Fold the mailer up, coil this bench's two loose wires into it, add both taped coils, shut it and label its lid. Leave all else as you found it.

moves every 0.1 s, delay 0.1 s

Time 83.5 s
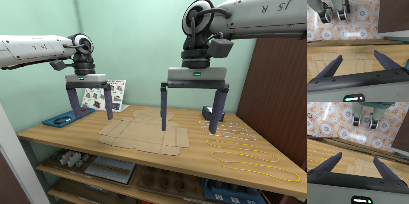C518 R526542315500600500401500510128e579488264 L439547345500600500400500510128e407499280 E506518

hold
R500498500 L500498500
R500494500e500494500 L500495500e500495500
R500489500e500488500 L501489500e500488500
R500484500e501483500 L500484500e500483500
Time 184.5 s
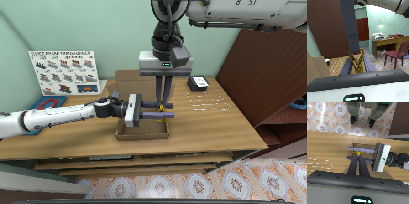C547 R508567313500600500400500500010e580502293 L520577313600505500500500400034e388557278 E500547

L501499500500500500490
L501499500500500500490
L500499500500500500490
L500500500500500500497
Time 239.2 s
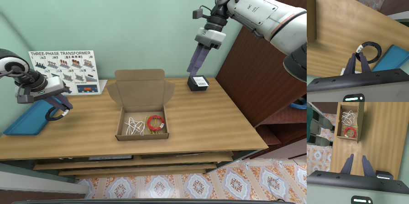C547 R545565360477596487495512599035e582518298 L396597331492598520414503449018e367528251 E500547

L555496496500509499500e510492522
L555496496499509498500e512490524
L555496495499509498500
L556497496500509499500
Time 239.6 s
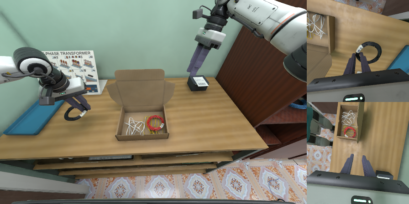C547 R545565360477596487495512599035e582518298 L420596329496598520408504461018e371526260 E500547

L556498497500507499500
L555500499500504499500
L554503501500502499500e530494535
L554504502e535492535
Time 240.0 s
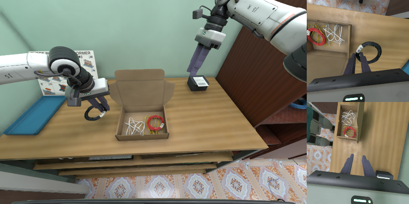C547 R545565360477596487495512599035e582518298 L445595329498598521405505470018e380523274 E500547

L554504502
L554504503
L554505503
L547508502
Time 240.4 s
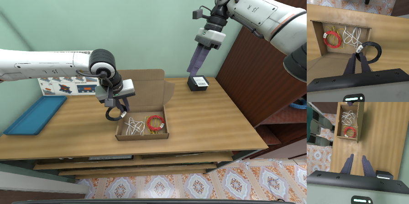C547 R545565360477596487495512599035e582518298 L468598330498598520405505470018e397521289 E500547

L534514502
L520522501
L510530500
L504534501
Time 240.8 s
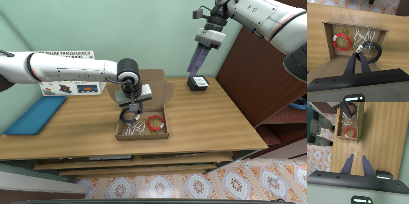C547 R545565360477596487495512599035e582518298 L482607330499598521405505470018e412526297 E500547

L502536500
L502534500
L502530500e506513503
L501520500
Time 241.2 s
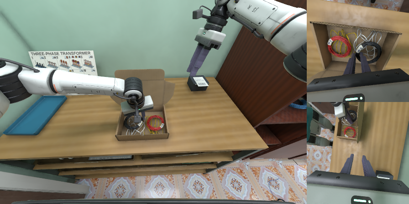C547 R545565360477596487495512599035e582518298 L483620331499598521405505470018e413532298 E500547

L501509500
hold
hold
hold
R492500500 L500500500500500500526
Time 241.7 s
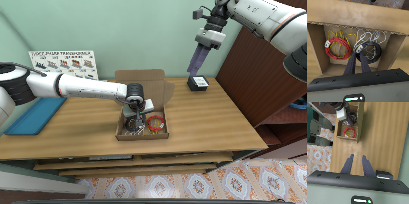C547 R545565360477596487495512599035e582518298 L483624330499598521405505470018e415535299 E500547

R484500499
R481500499
R485500499 L500497500
R491500500 L501485500
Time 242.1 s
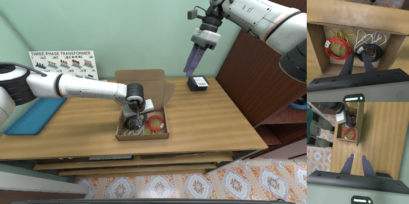C547 R540565359477596487495512599035e580518299 L483624330498598521405505470043e415535299 E500547

L500472500
L494462499500497499500
L488458498498493499500
L474462496496485499500
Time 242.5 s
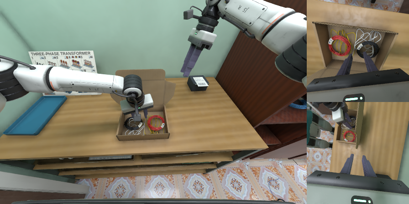C547 R537565359477596487495512599035e578518299 L482614330499598521405506468044e412529298 E500547

L462470494495477498500
L455474493495472497500
L454474492494471497500
L454474492494472497500e468488475
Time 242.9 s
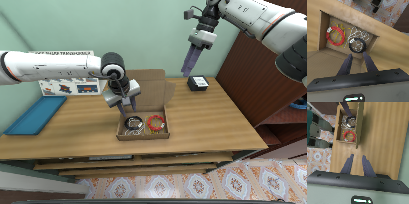C547 R537565359476596487495512599035e578518299 L467599328497599514420506441044e400523291 E500547

L455475492494472497500
L455475493494472497500
L457475497494472497500
L467474510493476495500
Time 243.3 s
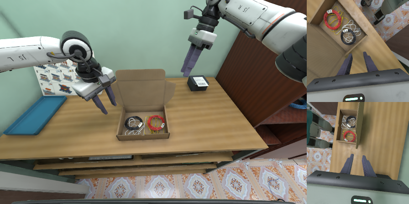C547 R537565359476596487495512599035e578518299 L448588325499600504452503412044e386519280 E500547

L477475525493480493500
L485475536493484493500
L489476542494485492500
L491476544494486492500
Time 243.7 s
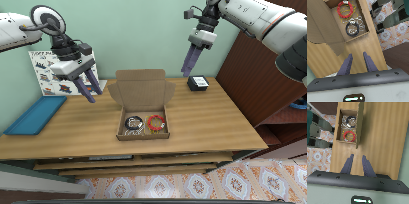C547 R537565359477596487495512599035e578518299 L436576334509599495482496402044e385518278 E500547

L491477542495487492500
L493482535496489493500
L495487525498492496500
L498493514499495498500
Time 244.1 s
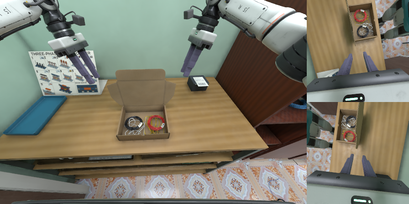C547 R537565359477596487495512599035e578518299 L432567351523597489501488401044e396516287 E500547

hold
L500501501501500501500
hold
hold
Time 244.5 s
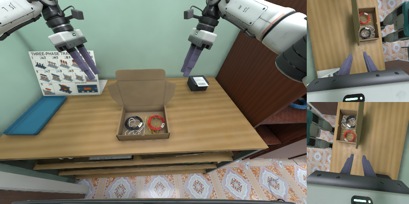C547 R537565359477596487495512599035e578518299 L432565354525596489505487401044e400516290 E500547

R496507495503500500506 L505507496503500500496
R492515490506500500500 L511514491506500500500e477503485
R490520487507500501500 L515519488507500500500
R488521487506500501500 L517520488507500500500
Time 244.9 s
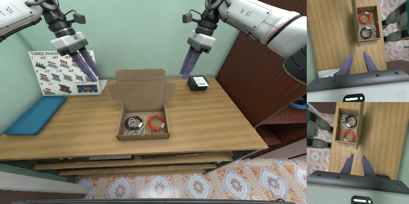C547 R536568357477597492495507600035e585520298 L434568352524597493505492400040e395517286 E500547

R488522492504500501500 L515523492504500500500
R489522496 L512522497
R490520499 L510521500
R492517499 L509517501
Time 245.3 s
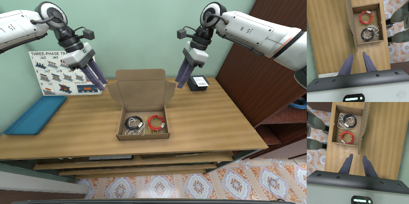C547 R531577354476597498495501600041e592524296 L441577349524597500505499400040e390520283 E500547

R495509500 L505510500
R499503500
R500500500 L500500500501500500500
hold
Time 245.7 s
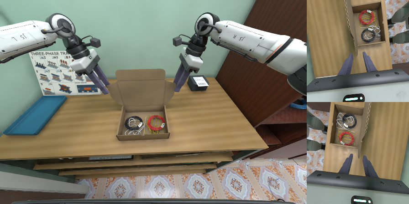C547 R528582353476597498495501600041e591527297 L443582349524597500505498400040e390522284 E500547

L500499500
R500500500500500500460 L500499500500500500460
hold
L500500500
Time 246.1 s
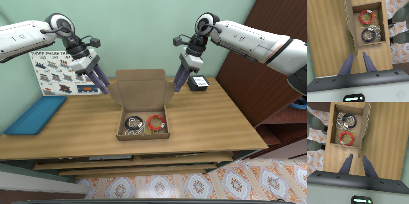C547 R528582353476597498495501600041e591527297 L443582349524597500505499400040e390522284 E500547

hold
hold
hold
hold
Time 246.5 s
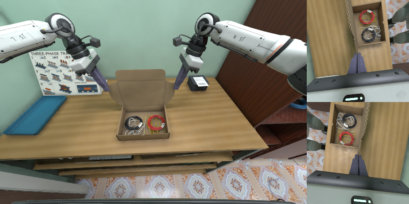C547 R528582353476597498495501600002e591527296 L443582349524597500505499400002e390522284 E500547

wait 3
R500500499500501500500 L500500499500499500500
R500500497500506500500 L500500497500494500500
R500500494500512500500 L500500494500488500500
R499500491500519500500 L502500491500481500500
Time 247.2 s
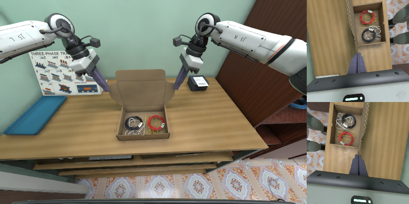C547 R528582353476597499499501600002e592527296 L443582349524597502509499400002e389522283 E500547

R498500488499525500500 L503500489499475500500
R496500486499530500500 L505500487499470500500e489493487
R494500485499534500500 L508500486499466500500
R491500485499536500500 L510500486499464500500
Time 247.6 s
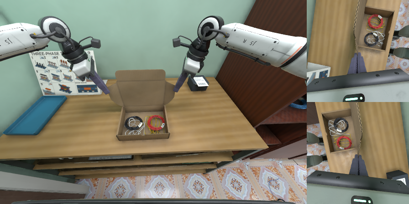C547 R527582347478597510540500592002e600525292 L445582343521597512549500413002e383520276 E500547

R489500487499536499500 L512500487499464500500
R487500488499537499500e491486503 L514500489499463500500
R485500489499537500500 L516500491499463500500
R484500492499536500500 L517500494500464500500
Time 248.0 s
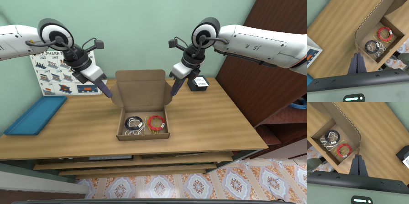C547 R523582342486597520582500557002e597520293 L450582338512597521587500451002e385516277 E500547

R485500494499533500500 L517500496500465500500e519487514
R489500497500522500500 L517500498500465500500e523486516
R495500499500510500500 L518500500499464500500e527487518
R498500500 L518500503499463500500
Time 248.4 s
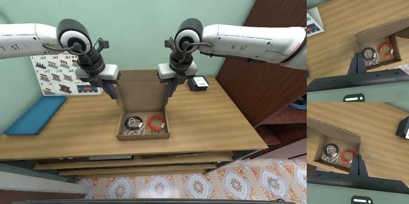C547 R518582340495597523598500522002e591518295 L456582336501597524600500496002e391512282 E500547

R499500500500501500500 L517500505500463500500
L516500507500463500500
L515500508500463500500
L513500510500464500500
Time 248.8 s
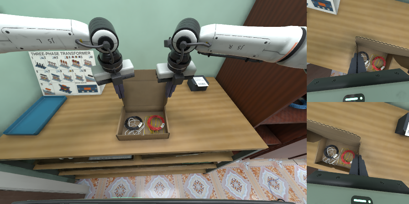C547 R518582339496597523598500518002e590518295 L463582338488597520587501550002e405508290 E500547

L511500512500465500500
L509500512500467500500
L507500512501471500500
L505500510501476500500
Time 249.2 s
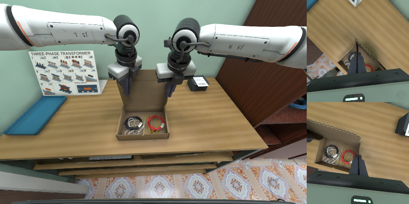C547 R517582339496597523598500519002e590518295 L468582344478597510545501589002e422508297 E500547

L503500508500482500500
L501500504500491500500
hold
L500500500500499500500
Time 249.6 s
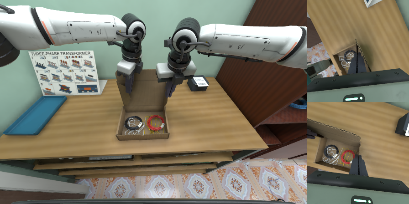C547 R518582340496597523598500519002e590518295 L469582346477597505525501597002e425509298 E500547

hold
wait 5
L499500498500505500500e497496498
L498500495500512500500e492494496
L496500491500520500500
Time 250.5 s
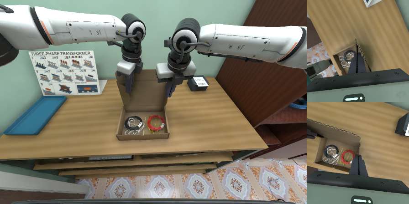C547 R518582339496597523598500519002e590518295 L469582346477597506528500596002e425508297 E500547

L494500489500527500500
L491500487499532500500
L489500487499535500500
L487500488500536500500
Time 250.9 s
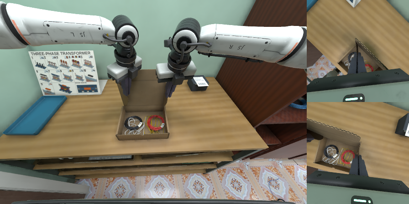C547 R517582339495597524598500519002e590518295 L467582342481597515562500578002e415507294 E500547

L486500490500536500500
R498500500499504500500 L486500492499535500500
R496500499499509500500 L486500495499534500500
R493500499500515500500 L487500497499530500500
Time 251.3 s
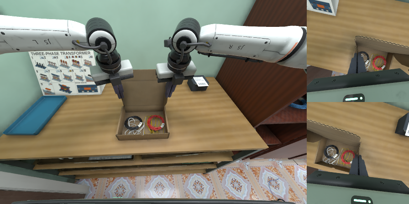C547 R517582340496597523599500515002e589517296 L460582337493597523596500528002e397510286 E500547

R490500500500521500500 L489500498499524500500e480504487
R486500502500529500500 L491500499499518500500
R484500503500534499500 L494500500500513500500
R484500505500536499500 L497500500500507500500
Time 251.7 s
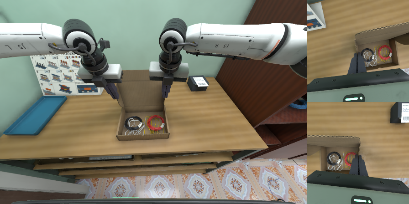C547 R512582340505597522598500479002e577516299 L456582336501597524600500495002e390512281 E500547

R485500507500537500500
R486500509501536500500
R488500511501534500500
R490500512501532500500
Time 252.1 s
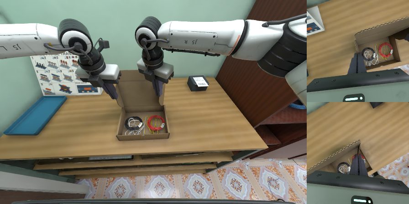C547 R506582342516597517577499436002e565515301 L455582336502597523600500491002e390512281 E500547

R492500512501530499500
R494500510501524499500
R497500507501517500500
R499500504501510500500
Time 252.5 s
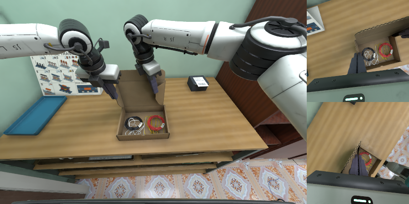C547 R503582347522597509542499409002e551517301 L455582336502597524600500491002e390512281 E500547

hold
R500500501
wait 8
R500500500500499500500
R501500498500494500500
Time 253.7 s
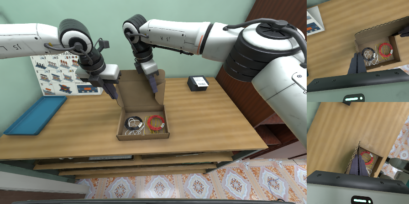C547 R502582348523597508534499406003e549518301 L455582336502597523600500491002e390512281 E500547

R502500495500488500500
R505500492500480500500
R507500490500473500500
R510500488499468500500
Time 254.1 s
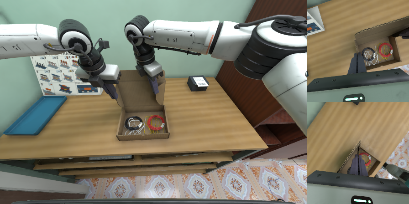C547 R504582345520597513555500417002e555517301 L455582336502597524600500491002e390512281 E500547

R512500488499465500500
R514500490499464500500
R515500492499464500500
R516500494499465500500
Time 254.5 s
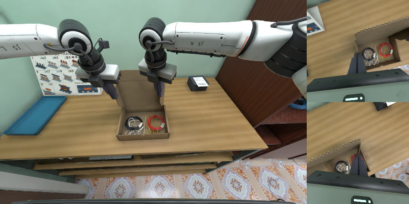C547 R509582341511597521590500457002e570515300 L455582336502597524600500491002e390512281 E500547

R515500496499467500500
R514500498499471500500e528501492 L502500500500496500500
R511500499500476500500 L503500500500493500500
R506500499500486500500 L502500500500495500500
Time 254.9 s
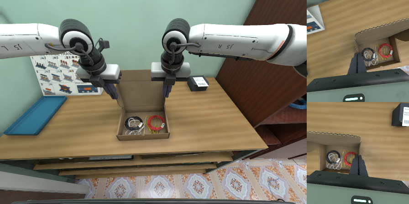C547 R516582339498597524600500506002e587517296 L456582336501597524600500496002e391512282 E500547

R502500500
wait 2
R500500500500500500540 L500500500500500500540
R500500500500500500540 L500500500500500500540
R500500500500500500540 L500500500500500500540
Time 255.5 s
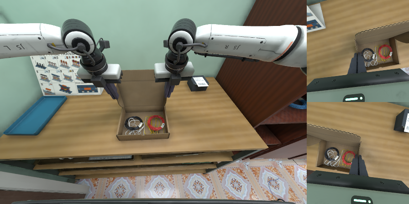C547 R516582339497597524599500511002e588517296 L456582336500597524600500498002e391512282 E500547

R500500500499500500540 L500500500500500500540
R500500500499500500540 L500500500500500500540
R500500500500500500540 L500500500500500500522
R500500500500501500540
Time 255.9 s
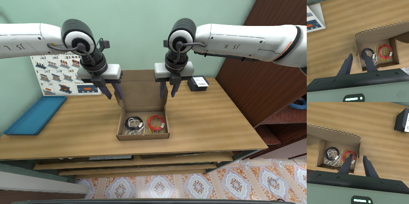C547 R516582339497597523599500511042e588517296 L456582336500597524600500498042e391512282 E500547

R500500500500501500540
R500500500500500500540
R500500500500500500529
hold
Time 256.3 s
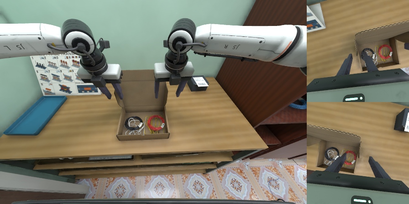C547 R516582339498597523599500510099e588517296 L456582336500597524600500498044e391512282 E500547

hold
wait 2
R500500498 L500499498
R502499488501498500500 L500496489500501500500
R505498478501496501500 L501490481499503500500
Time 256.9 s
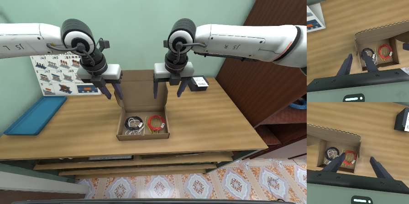C547 R516582338498597523599500510100e588517296 L456582335501597524600500498044e391512282 E500547

R509502479500488503500 L505482484495511501500
R513509487498479505500 L510477493490520503500
R516514493496473507500 L513474500487525504500
R516516495496471507500 L513473503487527504500
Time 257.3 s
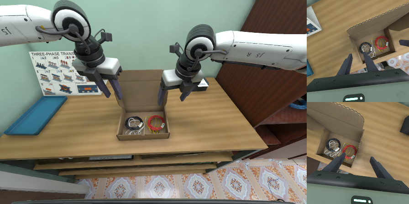C547 R521584331487597521594506533100e598520292 L459574330502599514597501477044e392509282 E500547

R516515495497470507500 L514473505491529504500
R516515495497470508500 L516475508496530504500
R514515495498470508500 L518475510501530503500
R510517495501470507500 L519475511504531502500e521488505
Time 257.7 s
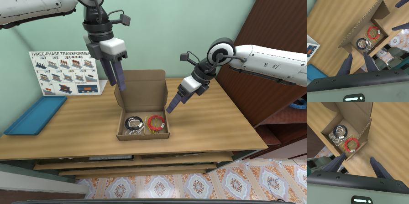C547 R528592328468595504565519573100e612531283 L466561333499600503574503433044e406505289 E500547

R501519496506471506500 L519475511504531502500
R493521496510472507500 L520477511504530502500
R489522496512472507500e503515496 L522480515502529501500
R489522497512473507500e502513497 L522485520500527501500
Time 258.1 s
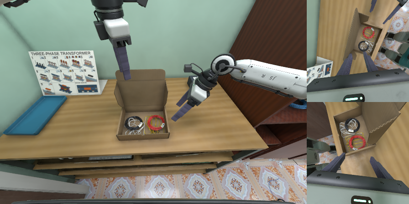C547 R527599327459591500532515594100e614537281 L474551338499600508542508410044e413501291 E500547

R489521497511476507500 L524492526497524501500
R490520497509480506500 L523500528494520501500
R492518498506487504500 L518513522495514500500
R492518499503494502500 L510525513498508500500
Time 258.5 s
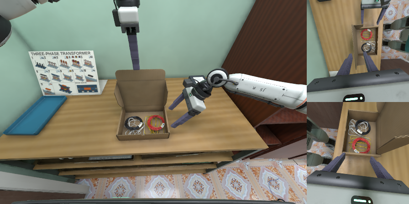C547 R523608325451587498498502600100e615543280 L484549348500600502510502401044e431502296 E500547

R494516499 L503528506500504500500
R497514500 L500525502
R499513500 L500515500
R499511500
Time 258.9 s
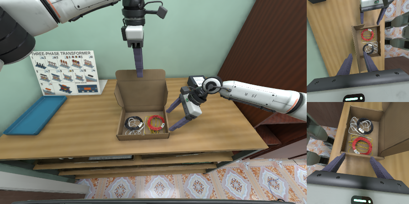C547 R521615325450586498495500600100e613547281 L486560351500600501504501400044e434508299 E500547

R500511500
hold
hold
hold
hold
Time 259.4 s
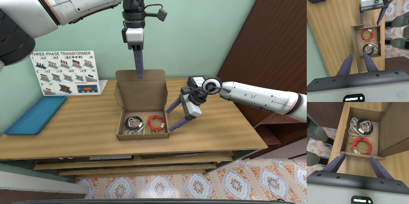C547 R521615326448586498495500600100e613548281 L486560351500600501505501400044e433508299 E500547

L500501503
L499501504
hold
hold
hold
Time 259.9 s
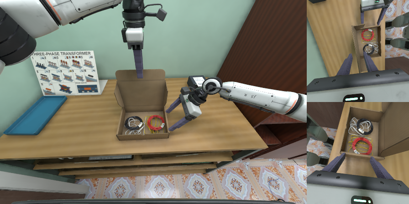C547 R521615326448586498495500600100e613548281 L486560351500600501505501400044e434508299 E500547

L500501501499500500460
L500501501499500500460
L500501502500500500460
L500500502500500500467
hold
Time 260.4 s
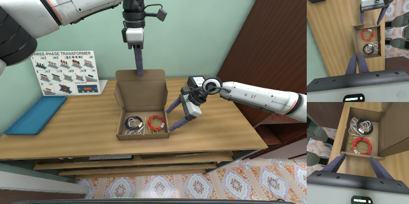C547 R521615326448586498495500600100e613548281 L486560351500600501505501400002e434508299 E500547

hold
hold
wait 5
L500501502505500500500
L499503503514500501500
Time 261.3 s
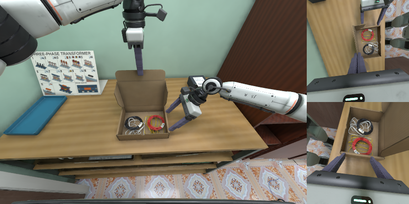C547 R521615326448586498495500600100e613548281 L486560351500600500505500400002e434508299 E500547

L499504503523500501500
L499505504528500502500
L499507505531500502500
L499508505532500502500
